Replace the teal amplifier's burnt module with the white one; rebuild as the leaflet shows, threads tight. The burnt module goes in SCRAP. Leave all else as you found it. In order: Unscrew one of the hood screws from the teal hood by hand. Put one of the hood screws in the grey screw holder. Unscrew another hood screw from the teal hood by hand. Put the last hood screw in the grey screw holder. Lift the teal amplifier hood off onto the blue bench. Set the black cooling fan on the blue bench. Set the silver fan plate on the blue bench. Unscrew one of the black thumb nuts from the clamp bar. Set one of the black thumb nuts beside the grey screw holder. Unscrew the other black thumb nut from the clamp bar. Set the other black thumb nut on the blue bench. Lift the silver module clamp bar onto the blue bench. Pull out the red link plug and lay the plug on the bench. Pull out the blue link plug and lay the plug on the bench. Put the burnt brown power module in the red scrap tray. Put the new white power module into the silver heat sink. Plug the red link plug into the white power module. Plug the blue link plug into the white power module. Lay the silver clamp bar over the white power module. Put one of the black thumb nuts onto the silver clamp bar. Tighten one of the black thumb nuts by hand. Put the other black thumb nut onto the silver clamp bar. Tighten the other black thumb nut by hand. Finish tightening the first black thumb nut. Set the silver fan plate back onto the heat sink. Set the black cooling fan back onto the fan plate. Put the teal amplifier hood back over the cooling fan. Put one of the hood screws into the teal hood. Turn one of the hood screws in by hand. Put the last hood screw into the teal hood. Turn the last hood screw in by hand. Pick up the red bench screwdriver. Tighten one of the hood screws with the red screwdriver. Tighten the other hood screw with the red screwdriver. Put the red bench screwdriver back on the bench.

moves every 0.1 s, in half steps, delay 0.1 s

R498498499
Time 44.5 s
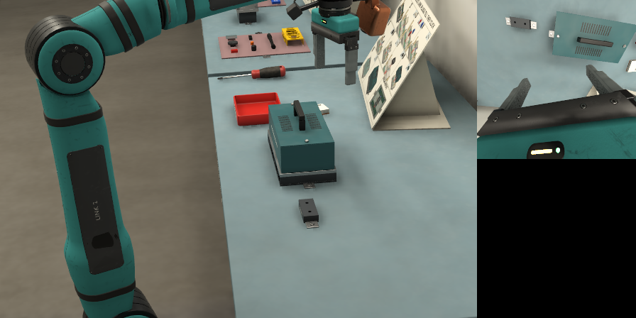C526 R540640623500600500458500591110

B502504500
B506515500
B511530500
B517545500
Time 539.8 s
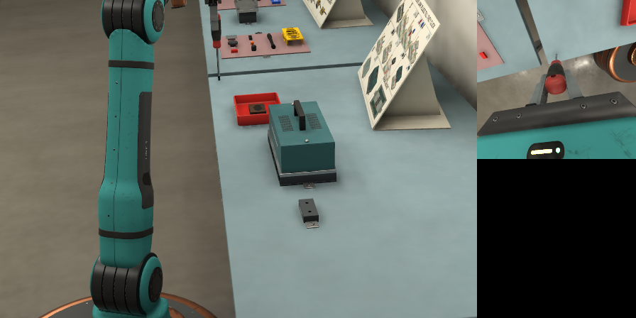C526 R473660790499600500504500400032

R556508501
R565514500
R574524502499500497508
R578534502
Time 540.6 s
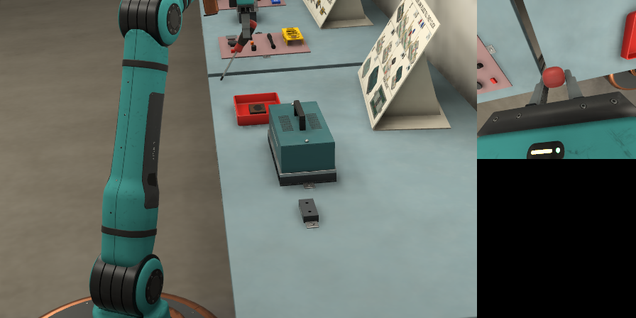C526 R497668791499600499504499400032

R564566500
R556572501
R546572499
R538570499
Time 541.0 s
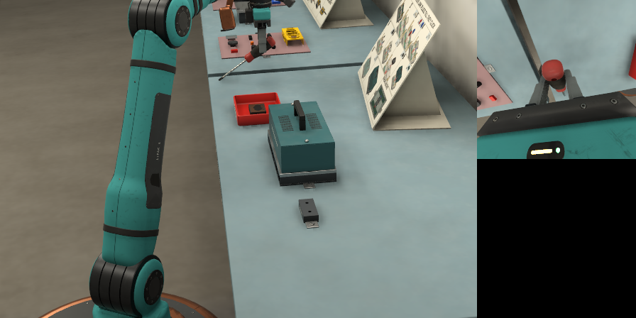C526 R508680791499600499504500400032

R527566499
R521562498
R514552498
R510544498
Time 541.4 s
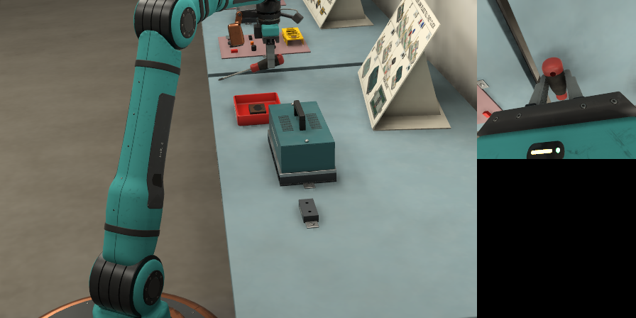C526 R512692791500600499504499400032

R505530498
R503520499
R501510498
hold
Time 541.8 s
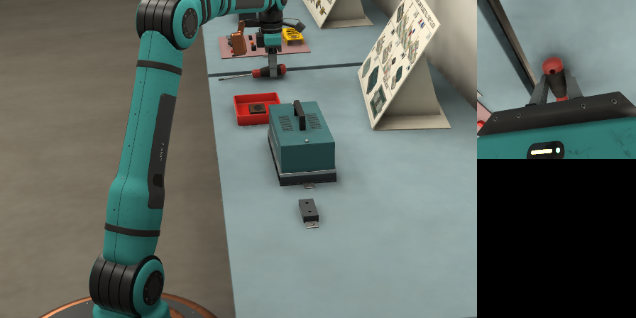C526 R514698791500600499504500400032

R499498497501500498500
hold
hold
hold
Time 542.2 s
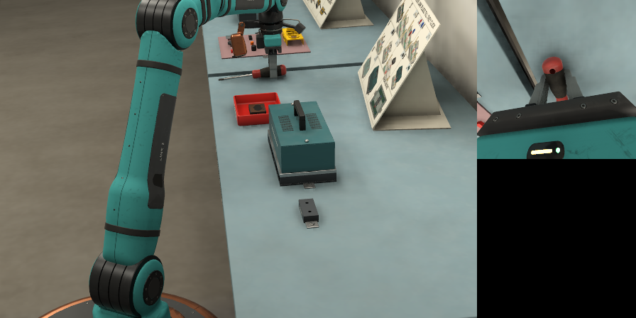C526 R514699791500600500504500400032

R499496497500500500522
hold
hold
hold
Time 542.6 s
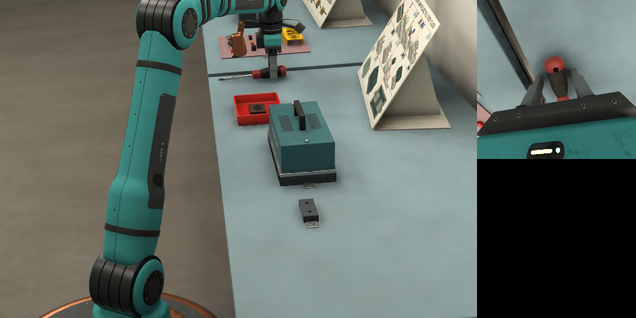C526 R514698791500600500504500400054

R499494497
R499478497
R499456497
R499434497502500501503
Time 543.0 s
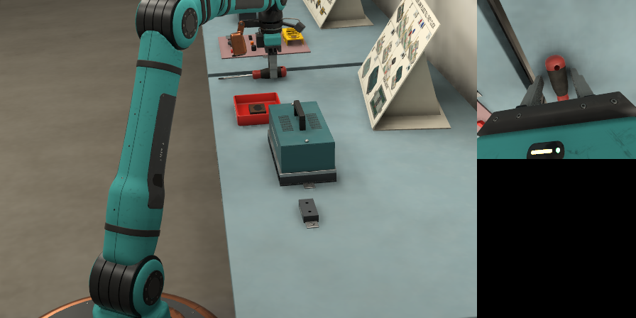C526 R514697791500600500504500400054

R499420497502500501525
R499406497
R499396497500500500523
R499390497
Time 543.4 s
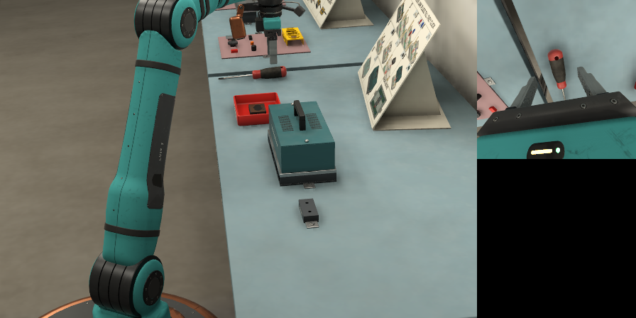C526 R514683791500600500504500400089

R499392497501500498510
R499410497
R499434497
R499462497
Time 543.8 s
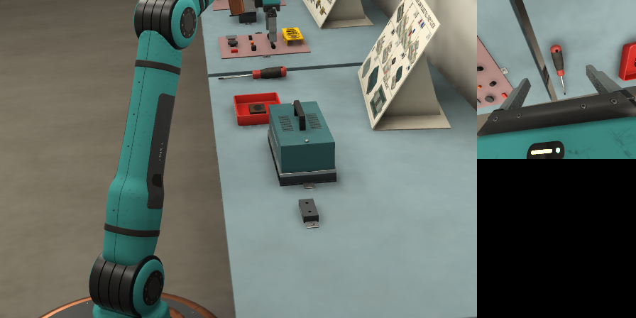C526 R513666791500600501504501400110

hold
hold
hold
hold
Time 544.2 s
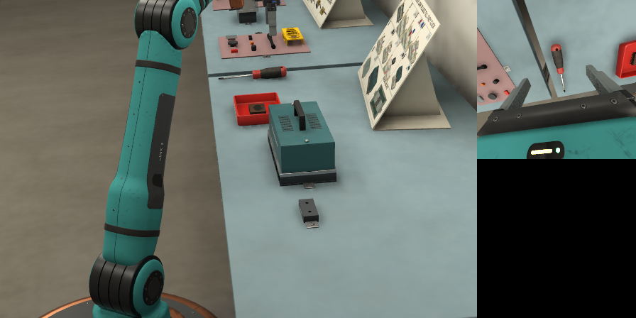C526 R514663791500600500504500400110

hold
hold
hold
hold
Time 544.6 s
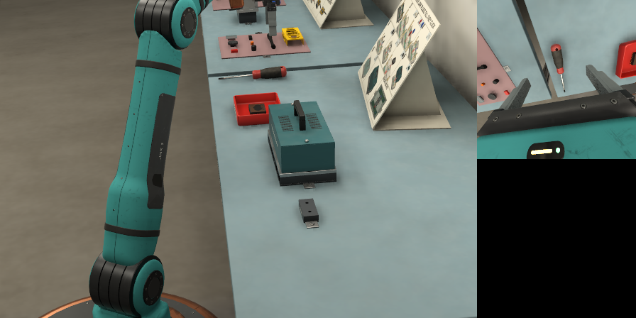C526 R513664791500600500504500400110

hold
hold
hold
hold
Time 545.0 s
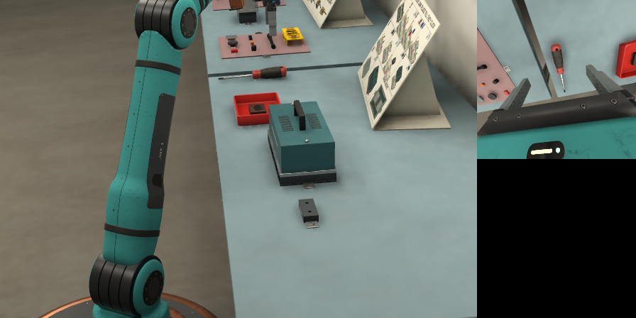C526 R513664791500600500504500400110

done
